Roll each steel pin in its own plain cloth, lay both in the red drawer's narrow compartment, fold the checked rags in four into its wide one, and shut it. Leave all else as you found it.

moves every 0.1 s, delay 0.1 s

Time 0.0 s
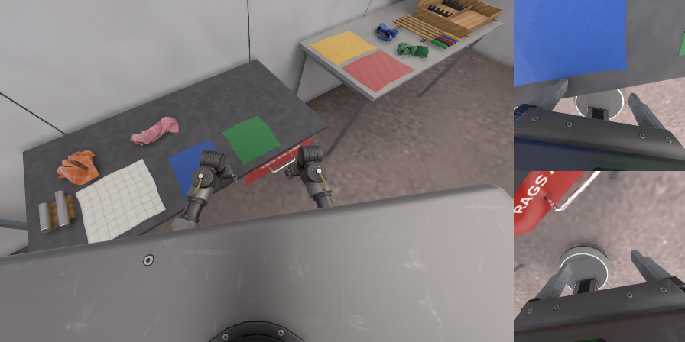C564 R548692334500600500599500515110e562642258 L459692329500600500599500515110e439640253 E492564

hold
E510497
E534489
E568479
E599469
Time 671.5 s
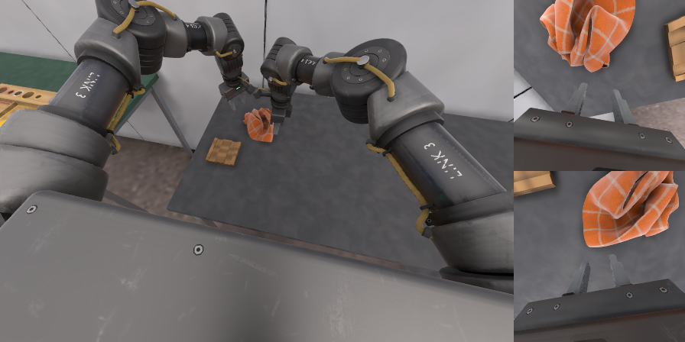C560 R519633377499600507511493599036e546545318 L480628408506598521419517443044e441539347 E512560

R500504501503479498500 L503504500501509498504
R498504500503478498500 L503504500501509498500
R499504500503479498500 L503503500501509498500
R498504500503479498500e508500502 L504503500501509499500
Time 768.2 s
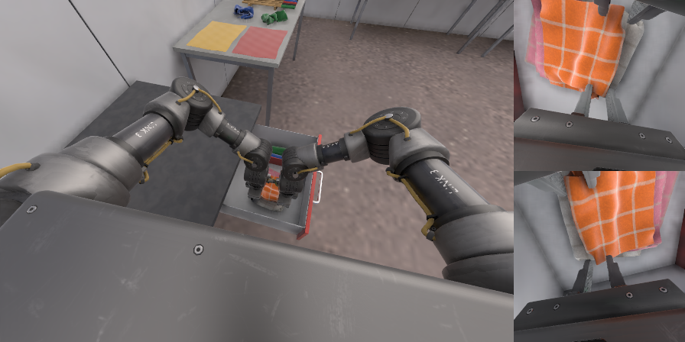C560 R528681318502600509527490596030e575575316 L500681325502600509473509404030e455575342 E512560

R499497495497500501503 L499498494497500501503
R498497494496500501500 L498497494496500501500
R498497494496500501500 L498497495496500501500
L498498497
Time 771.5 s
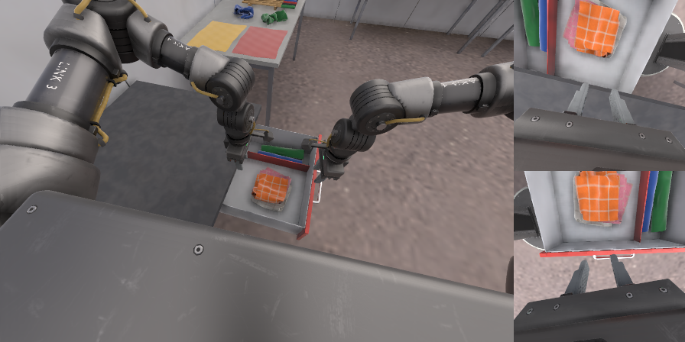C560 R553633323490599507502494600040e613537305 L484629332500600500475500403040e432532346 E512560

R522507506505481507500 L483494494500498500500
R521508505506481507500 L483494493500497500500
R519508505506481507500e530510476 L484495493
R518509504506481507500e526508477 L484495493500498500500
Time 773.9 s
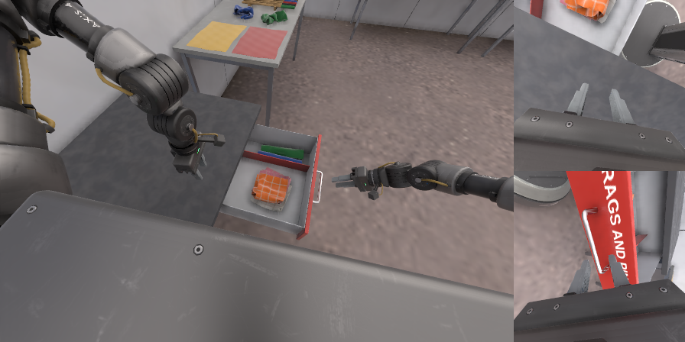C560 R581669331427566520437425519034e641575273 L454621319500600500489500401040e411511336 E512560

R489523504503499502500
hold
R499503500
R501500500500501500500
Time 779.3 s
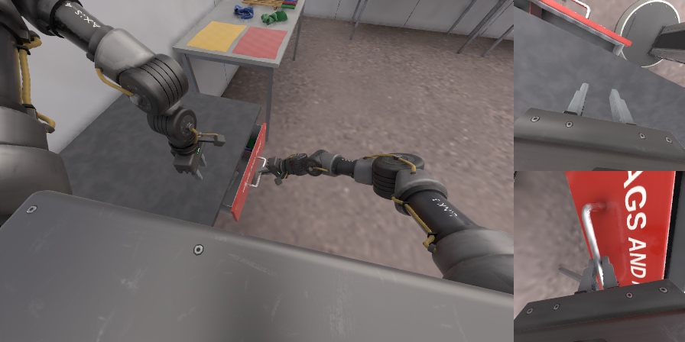C560 R500682354426564521438423518012e586598303 L454621319500600500489500401040e411511336 E512560

R483499502
R485499501
R485499501
R486499501
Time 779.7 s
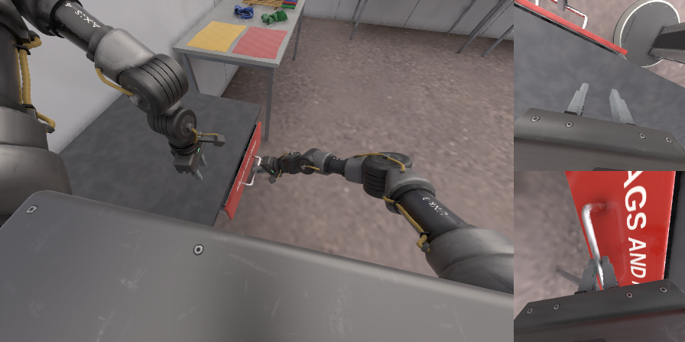C560 R495682356426564521438423518012e581599304 L454621319500600500489500401040e411511335 E512560

R487499500
R489499500
R490499499
hold
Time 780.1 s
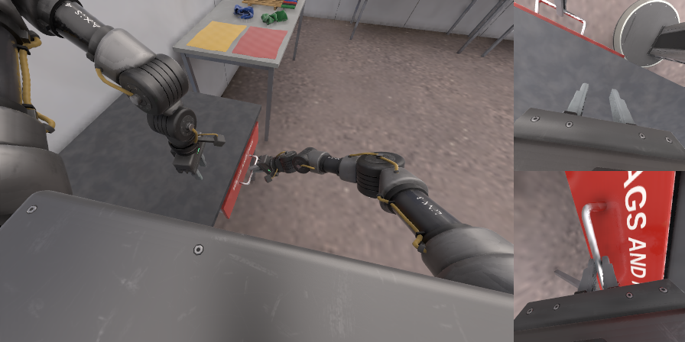C560 R492682357426564521438423518012e577599304 L454621319500600500489500401040e411511335 E512560

R495499498
hold
hold
R495499498
R493499498
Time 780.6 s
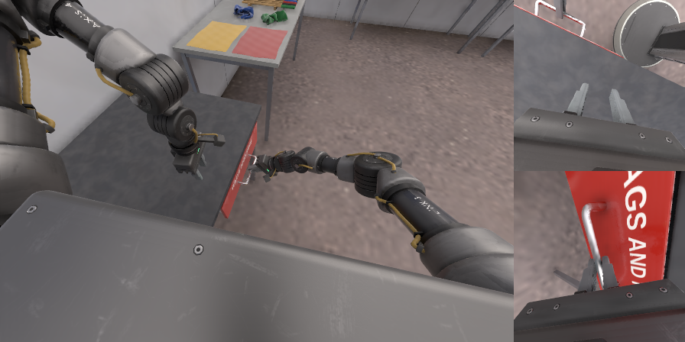C560 R491682357426564521438423517012e577599304 L454621319500600500489500401040e411511335 E512560

R492499499
R492499499
R492499499
R492499499
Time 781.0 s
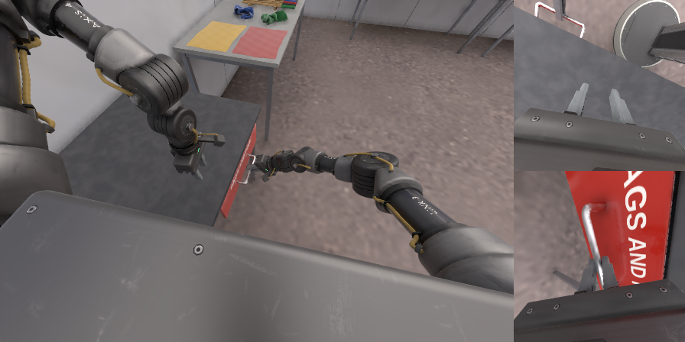C560 R489682358426564521438423517012e575599305 L454621319500600500489500401040e411511335 E512560

R492499499
R491499499
hold
R491499499
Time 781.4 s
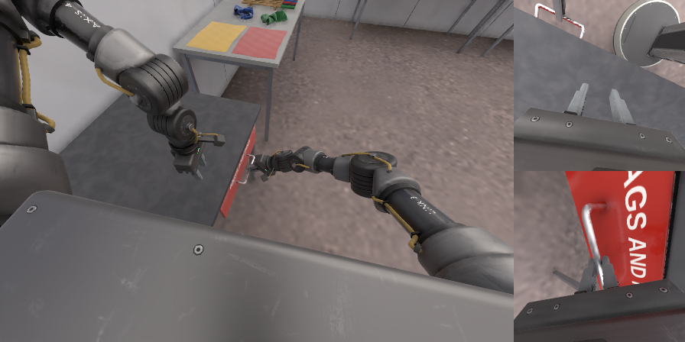C560 R488682358427564521438424518012e574599305 L454621319500600500489500401040e411511336 E512560

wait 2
R491499499500499501505
R493499499500499501514
R493499498500499501504
R495499498500500501512
R502500500500500500500
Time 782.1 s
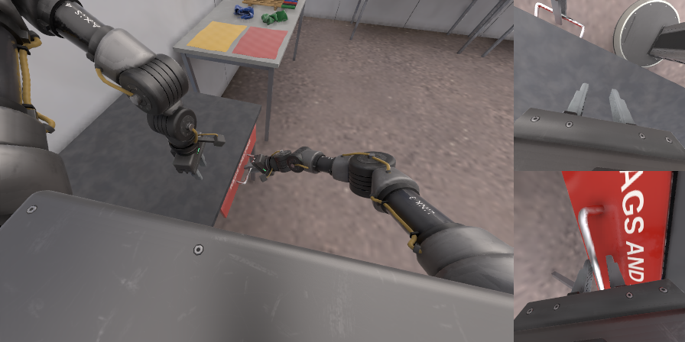C560 R488682357426564521438424518016e574600304 L454621319500600500489500401040e412511336 E512560

R501497500
hold
R501500499500500500510 L500500500
R501500500
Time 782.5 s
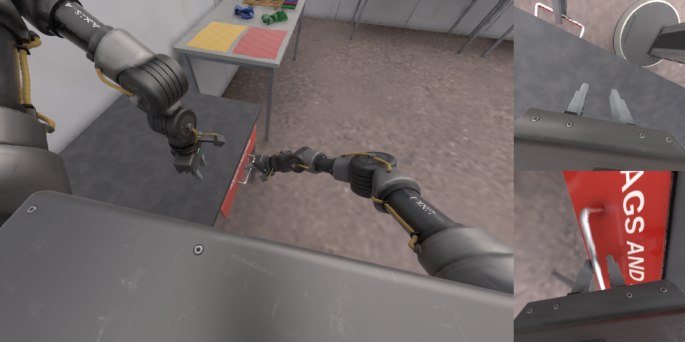C560 R488681357426564521438423517036e574599305 L454621319500600500489500401040e411511336 E512560

hold
hold
hold
hold
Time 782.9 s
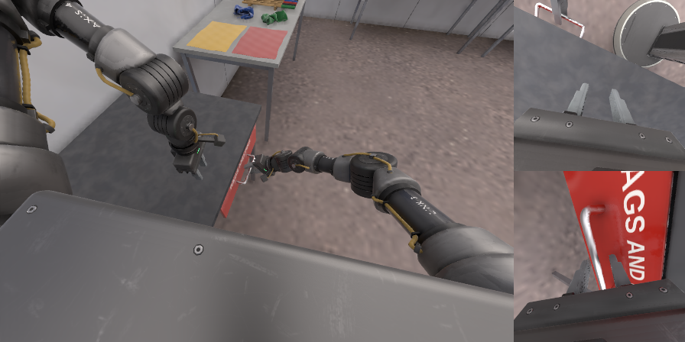C560 R488681357426564521438423517036e575599305 L454621319500600500489500401040e411511336 E512560

hold
R507493498
R515487495500500500504
R522482494
R523481493500500500511e532484502
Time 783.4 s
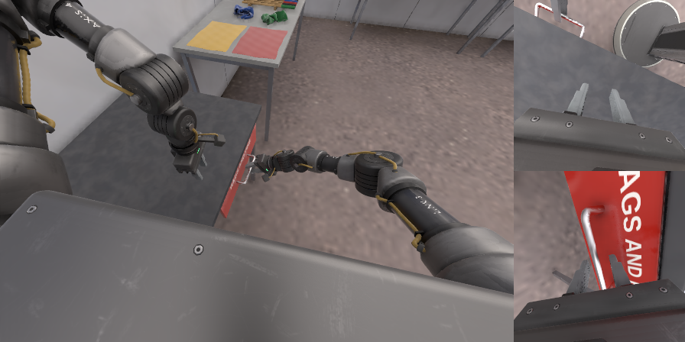C560 R492678356426564521438423517039e582597305 L454621319500600500489500401040e411511336 E512560

R525479494500500498500
R527478493499500496508
R529477492499500495500
R530477492498500496507
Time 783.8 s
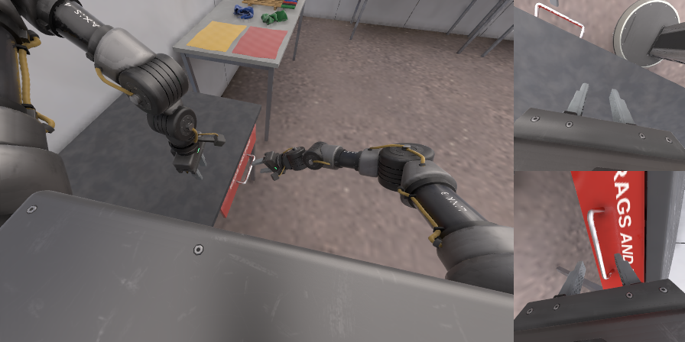C560 R502670353429567521436425518055e595588306 L454621319500600500489500401040e411511335 E512560

R533475492498499496500
R535473492498499495508
R536472492498500495500
R535473492499500495500
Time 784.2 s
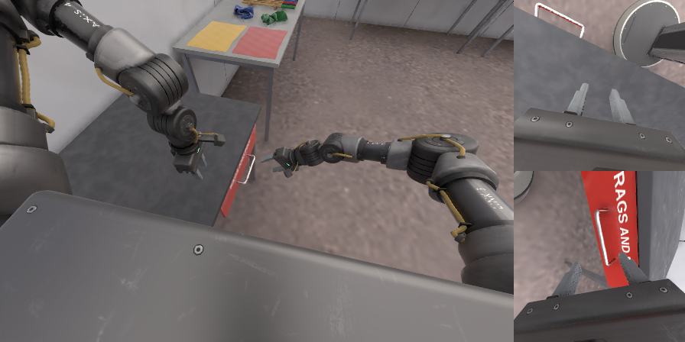C560 R514660350433571520431430519070e607578304 L454621319500600500489500401040e411511336 E512560

R524482494e519479496
R510492497
R501499499499499500500
R499500501
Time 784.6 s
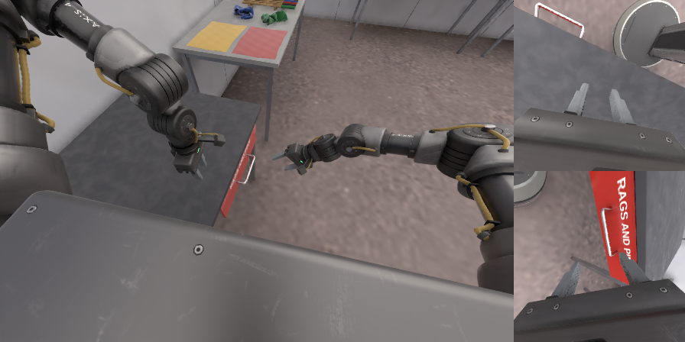C560 R522654348435574519429432520070e612572303 L454621319500600500490500401040e411511336 E512560

hold
hold
hold
hold
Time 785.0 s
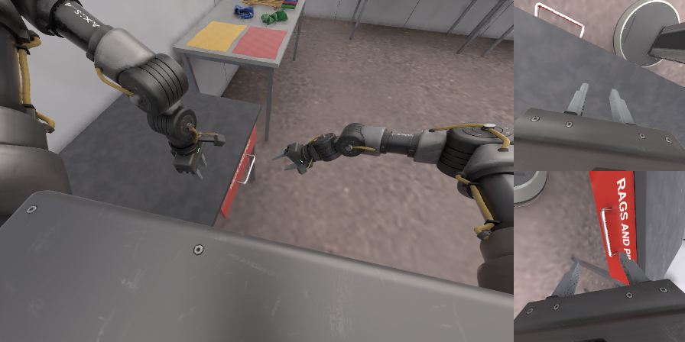C560 R522654348435574518429433520070e612572303 L454621319500600500489500401040e411511336 E512560

hold
hold
hold
hold
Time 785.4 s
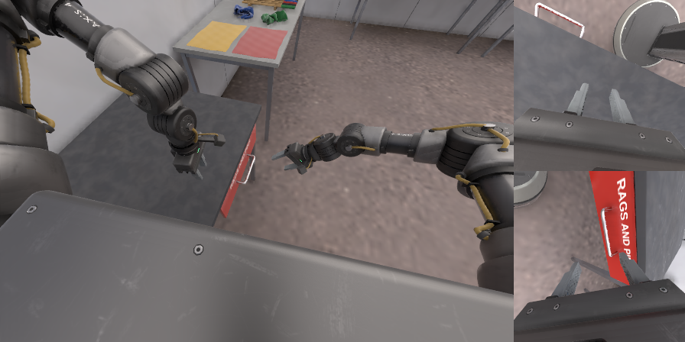C560 R522654348435574518429433520070e612572303 L454621319500600500489500401040e411511336 E512560

hold
hold
hold
hold
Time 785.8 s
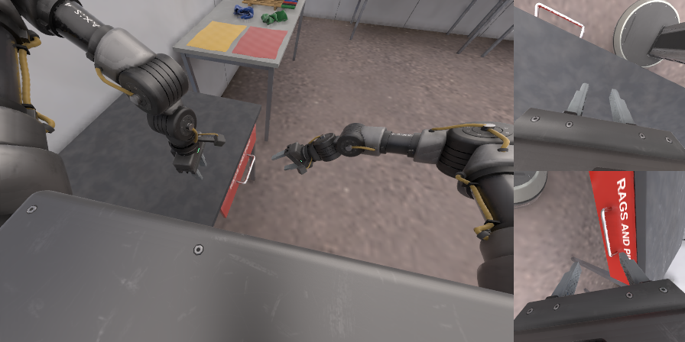C560 R522654348435574518429433520070e612572303 L454621319500600500489500401040e411511336 E512560

done
